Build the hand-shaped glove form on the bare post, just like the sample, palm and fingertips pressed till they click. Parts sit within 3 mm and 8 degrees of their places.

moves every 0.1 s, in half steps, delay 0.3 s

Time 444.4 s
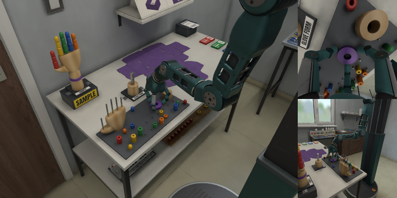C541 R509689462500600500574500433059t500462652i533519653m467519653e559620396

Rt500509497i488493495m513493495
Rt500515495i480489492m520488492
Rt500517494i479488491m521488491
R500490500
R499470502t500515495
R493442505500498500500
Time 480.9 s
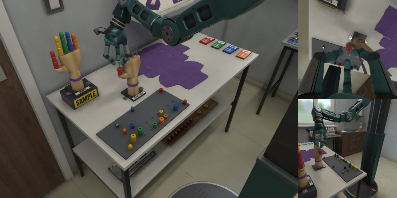C541 R468634473499600500581500558026t500479652i519511652m482510652e525583433

R519458408498500499500
R530496398498496499500
R538524400498496499500
R543544407498494499500
R544556412498492499500
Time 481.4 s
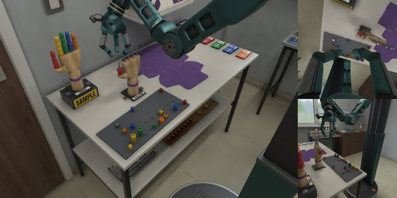C541 R470616454499600500582500557030t500477652i520512652m480512652e526589425

R541568420
R534576428500496500500
R527584434500500500500
R519592438
R512596443500504500500
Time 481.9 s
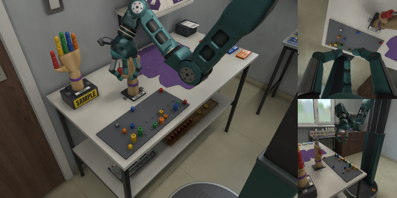C541 R481630431500600500579500561030t500477652i521512652m480512652e538603408

R508598445500506500500
R505600448500508500500
R505600453500508500500
R501596460499506502500
R501588467499506502500
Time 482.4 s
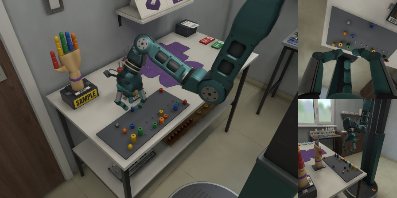C541 R485654416500600500581500559030t500477652i521512652m480512652e552610393

R501568480
R500544490
R500520497
hold
R500500500
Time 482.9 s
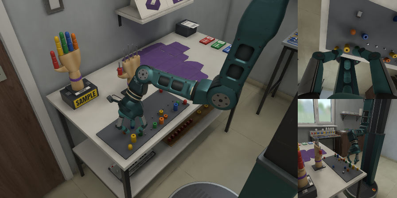C541 R485675408500600500584500555030t500477652i521512652m480512652e558611388

hold
R500502500
R500516500
R501532498
R501536498
R500530500
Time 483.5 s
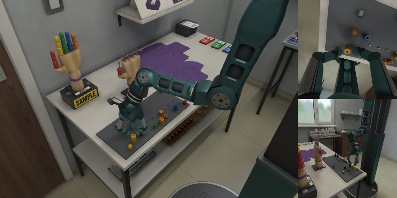C541 R485677408500600500584500555030t500477652i521512652m480512652e559611388

R499516502
hold
R500500500
hold
hold
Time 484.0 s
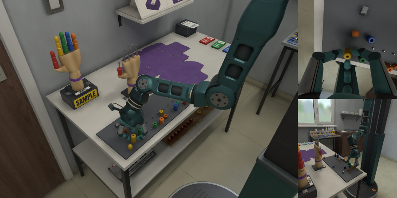C541 R485684408500600500584500555030t500477652i521512652m480512652e557611389

Rt500504500i496498500m504498500
hold
Ri496498500
Rt500504500i496498500m504498500
Ri496498500
Rt500501500i498499499m502499499
Rt500505498i492495496m508496496
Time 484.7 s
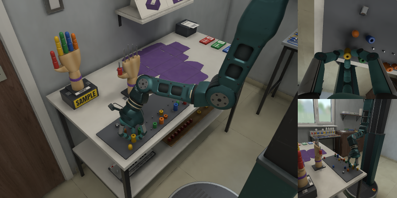C541 R485684407500600500584500555022t500481652i517510652m483510652e558611389

Rt500510495i486492492m513492492
Rt500511494i485491491m515491491
Ri486492492m514492492
R497488508500502500500
R492466519
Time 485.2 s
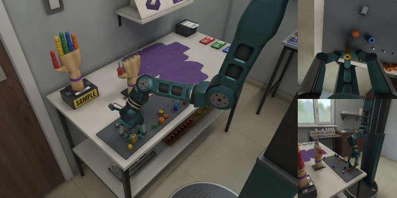C541 R485684407500600500584500555015t500484651i514508652m486508651e558611389

R487440538500504500500t500509496
R484422556500506500500
R481410566500506500500
R480406571501506498500
R484406572501506498500
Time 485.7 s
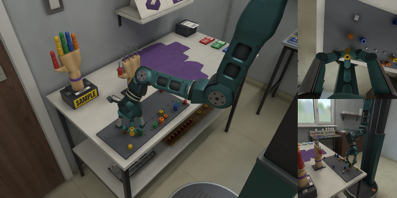C541 R484676413500600500585500553015t500484651i513508651m486508651e556611390

R486406573500508500500
R490408574500508500500
R490410577500506500500
R492414581501506498500
R492420588500506497500
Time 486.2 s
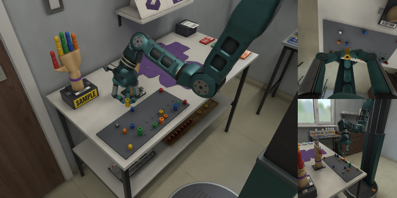C541 R479652431499600500588501548015t500484651i513508651m486508651e547608399

R489426591498506499500
R488426592500508500500
R489426591501508498500
R492424591501506498500
R492426588502506501500
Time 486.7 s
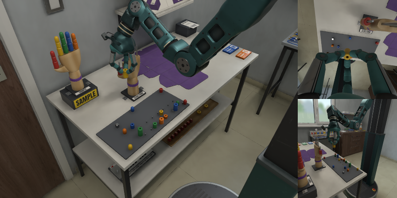C541 R477631453500600499590500543015t500484651i513508651m486508651e536600415

R490430584502506501500
R492446571500506500500
R495468552
R496490530502502501500
hold
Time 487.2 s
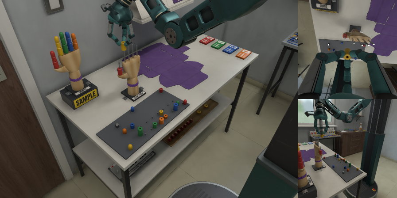C541 R474612475500600500593500537015t500484651i513508651m486508651e528585433

hold
hold
R500500500
R500502500t500510495m514491492
R499514502
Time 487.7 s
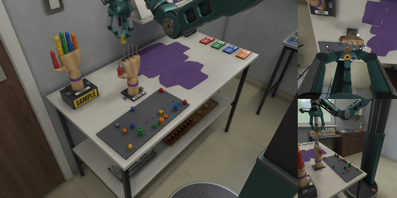C541 R474610481500600500593500536015t500484651i513508651m486508651e527579438

R500526500
R500534500
R500538500
R501552498m514491492
R501566498m514491492
R500572500m514490492
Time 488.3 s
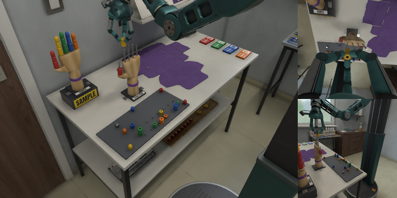C541 R474614481500600500593500536015t500484651i513508651m486508651e527580438

R500570500m514490492
R500550500500500500500m514490492
R500528500m514490492
Rm514490492
Rm514490492
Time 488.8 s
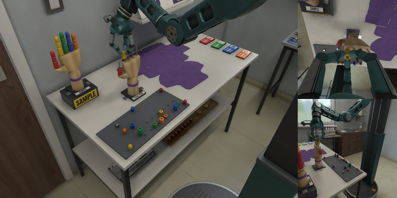C541 R474630481500600500593500536015t500484651i513508651m486508651e529584435

Rm514490492
Rm514490492
Rt500507497i490495495m510493495
Rt500502499i496498498m504497498
R500498500t500499500i501500500m499500500
R500496500t500499500
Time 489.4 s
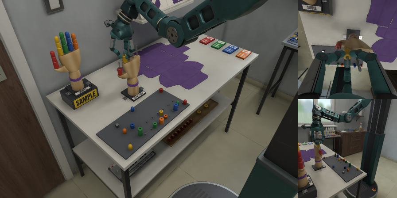C541 R474634481500600500593500536015t500484651i513508651m486508651e529585435

R500492500t500498500i501501500m499501500
R500474500t500498500i502501500m498501500
R500450500500502500500t500497500i503502500m497501500
R497422500500508500500i503502500
R494406501500514500500t500497500i503502500m498501500
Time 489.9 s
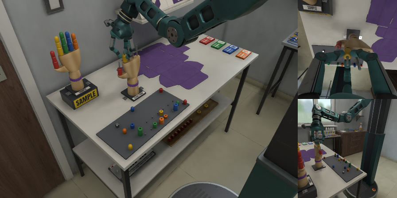C541 R474633481500600500593500536020t500482651i515509652m484509652e529584435

R498418499500524500500t500498501m498501501
R509450492498530499500t500498501i502501501
R537500479498522499500
R566538468
R585560460500494500500t500499500
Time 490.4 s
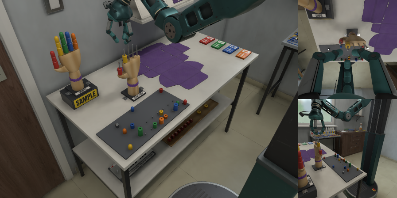C541 R474614481500600500597500524028t500478652i519511652m481511652e528582436

R587562462500484500500
R585564463500478500500
R583566463498476499500
R579568465498476499500
R576572466498474499500
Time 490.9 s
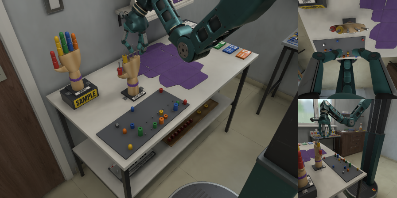C541 R491624472499600501597500524030t500476652i520512653m480511653e539595427

R572576468500474500500
R568580469500474500500
R565584473500474497500
R564588474500472497500
R562588473500472500500
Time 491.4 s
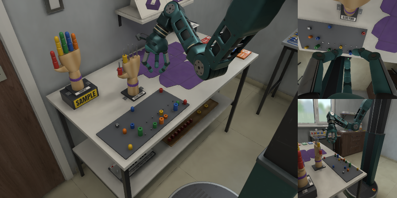C541 R511643464499600500589501545030t500476652i520512653m480511653e552605415

R562586473500472500500
R556582475500476500500
R545576482501480498500
R529560490501488498500
R514540496
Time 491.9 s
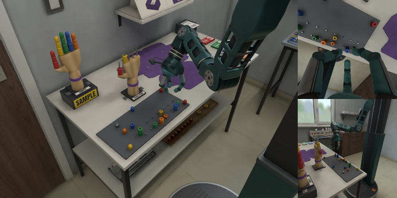C541 R527665457500600500576500565030t500476652i520512653m480511653e560609406

R504520498500498500500
R500508500
hold
hold
hold
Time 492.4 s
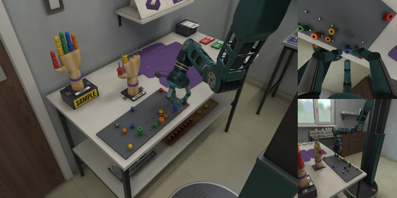C541 R532677454500600500571500571030t500476652i520512653m480511653e562609403

hold
hold
R499498502
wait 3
R501516498
R502532497
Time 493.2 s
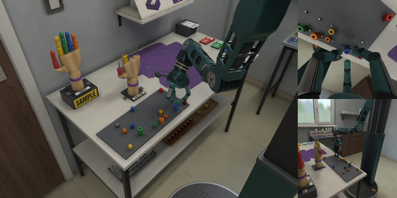C541 R532676455500600500571500571030t500476652i520512653m480511653e562609404

R502538497
R501530498
R500516500
R500506500
hold
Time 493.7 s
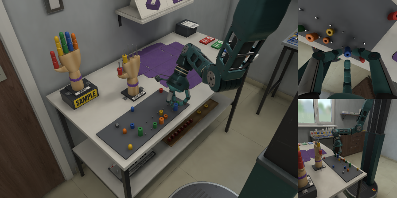C541 R533682454500600500571500571030t500476652i520512653m480511653e561609404

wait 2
Rt500505500i495497500m505497500
hold
Rt500505500i495497499m505497499
Rt500504500i496498499
Rt500503499i495497498m505497498
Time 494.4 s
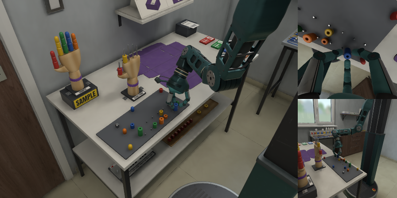C541 R533684454500600500571500571025t500479652i518511653m482510653e561609405

Rt500507497i489494495m511494495
Rt500511494i484491491m516491491
Rt500512494m516491491
R496488502500502500500
R491468505t500511495
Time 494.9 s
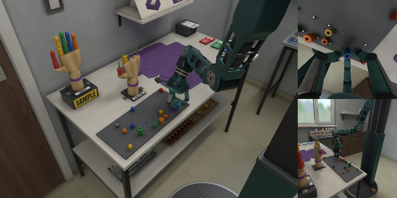C541 R533684454500600500571500571016t500483652i514508652m486508652e561609405

R480444512500506500500
R464422523500512500500
R450412531500516500500
R443412534500516500500
R440414537500516500500
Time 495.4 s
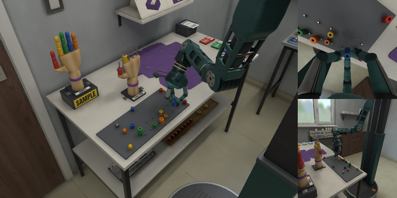C541 R530676456500600500573500568015t500483652i514508652m487508652e561609405

R439414538500516500500
R440416540500518500500
R440416540499518502500
R441416542499518502500
R442416544500518500500
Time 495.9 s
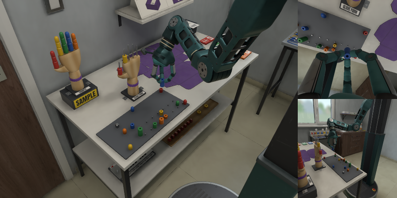C541 R515653465500600501582499557015t500483652i514508652m487508652e555606413

R442416544500518500500
R442416544500518500500
R444416545500518500500
R444418545502516501500
R445420543502516501500
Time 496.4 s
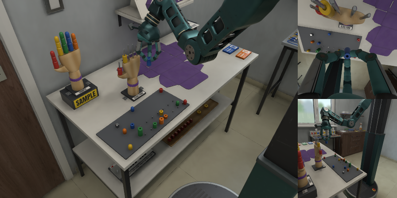C541 R500631476500600500590500543015t500483652i514508652m487508652e545597427

R446426542502516501500
R456444536500514500500
R469468526500510500500
R483486515
R493496505502502501500
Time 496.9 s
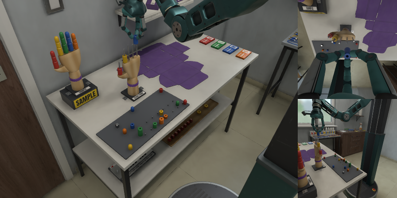C541 R486611487500600500596500529015t500483652i514508652m487508652e534583440

hold
R500500500
hold
R500506500
R500518500
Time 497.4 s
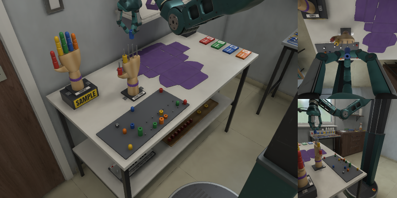C541 R483609490500600500597500526015t500483652i514508652m487508652e531578443

R500530500t500510495i485490491m514491492
R501534498
R503544500
R503560500
R502574501
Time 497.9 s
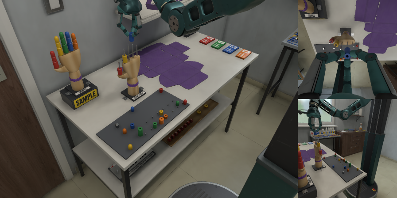C541 R483613490500600500597500526015t500483652i514508652m487508652e532579442

R500578500i486490491
R500564500i486490491
R500540500i486490491
R499516502i486490491
Ri486490491
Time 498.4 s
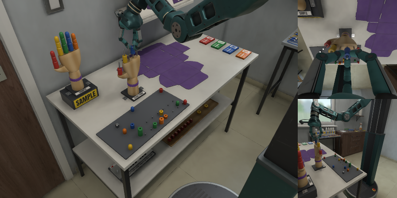C541 R483629490500600500597500526015t500483652i514508652m487508652e533583439

Ri486490491m514491491
Ri486490491m514491491
Ri486490491m514491491
Rt500505497i493495496m507495496
Rt500499500i499500500m500500501
R500498500i501500500m499500500
R500496500t500499500i501501500m499501500
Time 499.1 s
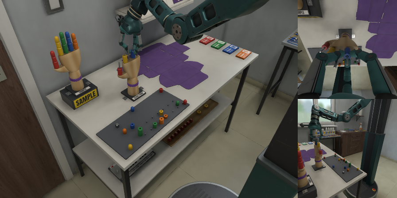C541 R483633490500600500597500526015t500483652i513508652m487508652e534584438

R500484500t500498500i502501499m499501499
R500464500t500497500m498501500
R498436499t500496500i503502500m497502500
R498410496t500498500i504502501m496502500
R497410478498502499500t500499500
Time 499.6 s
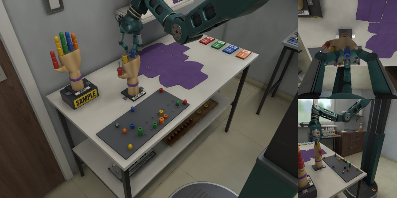C541 R483632490500600501597500526020t500481652i516509652m485509652e534584438

R502438446t500499500m498501500
R506480418i501501500m498501500
R509516402
R511542399
R513554403
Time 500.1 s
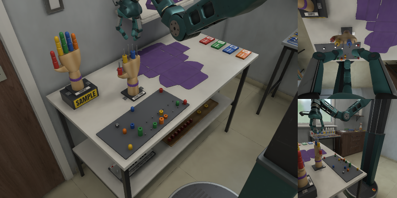C541 R483613485500600500597500525028t500477652i519511652m481511652e532583438

R514562409
R512568415
R511574419
R511578422
R510580423
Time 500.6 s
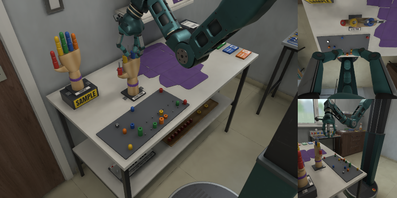C541 R486623461500600501597500525030t500477652i520512652m479512652e538598420

R510582426
R509582428
R512582427
R510582426
R510582426
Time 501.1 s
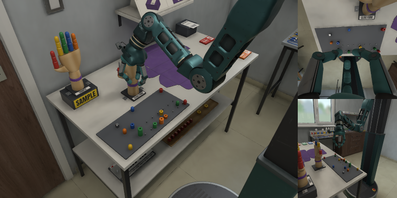C541 R488642440500600500597500525030t500477652i520512652m479512652e549608402

R511582432
R509580443
R507570459
R503552477
R502532491
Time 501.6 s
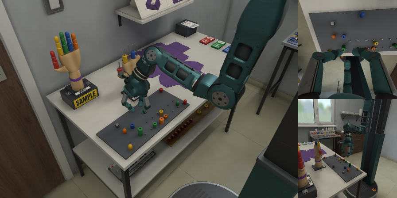C541 R491664422501600500597499525030t500477652i520512652m479512652e561612388

hold
hold
hold
R498516499
R497532500
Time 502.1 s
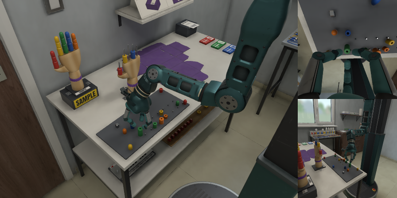C541 R492675416501600500597499525030t500477652i520512652m479512652e564612386

R497538500
R499530502
R500516500
hold
R501500498
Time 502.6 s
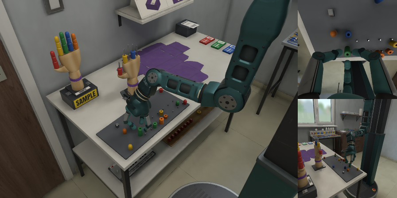C541 R492680416501600500597500525030t500477652i520512652m479512652e563612386

hold
hold
hold
Rt500504500i496498500m504498500
hold
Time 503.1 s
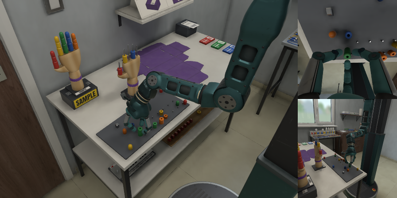C541 R492683416500600500597500525030t500477652i520512652m479512652e563612386

Ri496498500m504498500
Rt500504500i496498500m504498500
Rm504498500
Rt500500501i499499500m501499500
Rt500503498i493496496m506496496
Rt500509496i487493493m512493493
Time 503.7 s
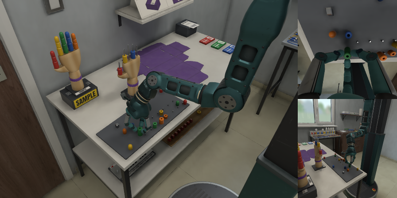C541 R492683416500600500597500525019t500482652i515509652m484509652e563612386

Rt500511494i485491491m515491491
hold
R498490509m513492493
R496470525
R490446545
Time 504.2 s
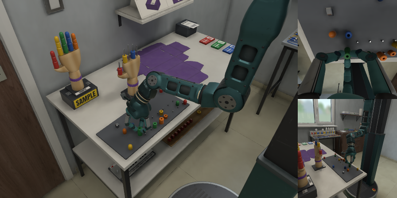C541 R492683416500600500597500525015t500484651i514508651m486508651e563612386

R487428564
R486418573
R485414577
R483414579500498500500
R486412578
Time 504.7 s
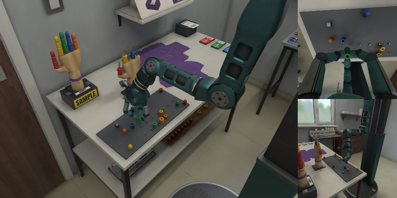C541 R490671426500600500597500525015t500484651i514508651m486508651e560611389

R485412577
R485414577
R485414577
R486412576
R484412574
